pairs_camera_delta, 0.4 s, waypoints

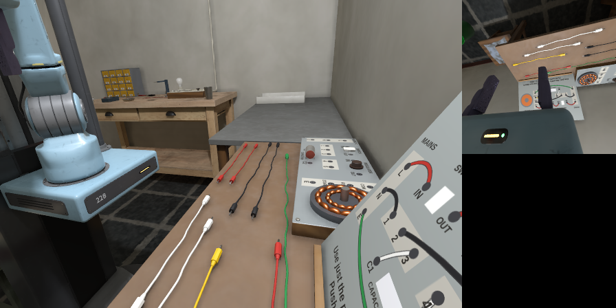R -245 -97 243, 7 93 35, 31 -36 88, 72. Base. Camera 304, -7 -93 -35

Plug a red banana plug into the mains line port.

base forward=+0 left=+12 turn_left=+0.0
